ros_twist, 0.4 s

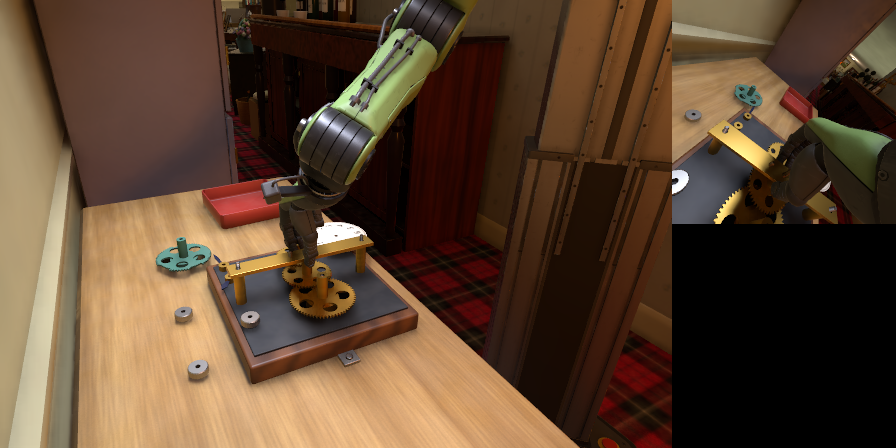R 283 -451 93, -8 4 -100, -72 -69 3, 23, tips 15 27 124, 24 65 125, 6 65 125, -10 43 56. Base. Camera 825 -232 430, -86 -27 -44, -30 95 1

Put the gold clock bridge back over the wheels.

twist: {linear: {x: 0.000, y: 0.000, z: 0.000}, angular: {x: 0.00, y: 0.00, z: 0.00}}
gripper: {position: 0.029}
thumb: {thumb_x: -0.003, thumb_y: -0.047, thumb_z: 0.010}
index: {index_x: 0.003, index_y: 0.028, index_z: 0.005}
middle: {middle_x: 0.002, middle_y: 0.033, middle_z: 0.011}
ring: {ring_x: 0.000, ring_y: 0.000, ring_z: 0.000}
cmd_vel: {linear: {x: 0.000, y: 0.000}, angular: {z: 0.000}}
